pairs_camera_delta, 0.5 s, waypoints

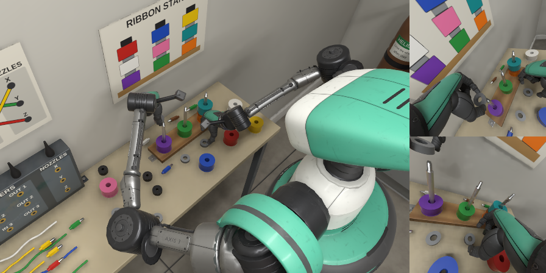R 6 -7 1287, -23 64 73, -38 -75 54, 31, tips 15 15 125, 15 78 125, 6 44 74, -10 40 66, -21 39 60. L -147 -62 1158, 12 57 81, 19 79 -59, 17, tips 16 -25 124, 16 -69 126, 6 -45 65, -10 -42 57, -22 -41 52. Base. Camera 1081, 7 -60 -80

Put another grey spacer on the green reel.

R: position x=+0 y=+0 z=+1 grip=-1 thumb thumb_x=+0 thumb_y=+0 thumb_z=+0 index index_x=+0 index_y=-1 index_z=+0 middle middle_x=+0 middle_y=+0 middle_z=+0 ring ring_x=+0 ring_y=+0 ring_z=+0 little little_x=+0 little_y=+0 little_z=+0 | L: position x=+10 y=+19 z=+29 rotation rx=+0.0 ry=+0.0 rz=+0.0 grip=-15 thumb thumb_x=+1 thumb_y=-6 thumb_z=-1 index index_x=+1 index_y=+7 index_z=-2 middle middle_x=+0 middle_y=+0 middle_z=+0 ring ring_x=+0 ring_y=+0 ring_z=+0 little little_x=+0 little_y=+0 little_z=+0 | base forward=+0 left=+0 turn_left=+0.0
